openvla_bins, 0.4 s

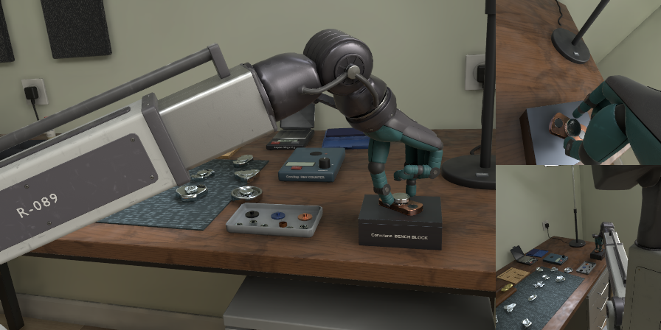R 218 38 718, 9 94 32, 90 -21 37, 14, tips 13 24 122, 18 69 123, 7 37 87, -9 32 79, -18 32 70. Base. Camera 348, -10 -94 -31

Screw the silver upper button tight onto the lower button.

128 128 128 128 128 128 0 122 137 128 134 118 128 128 128 128 128 128 128 128 128 128 128 128 128
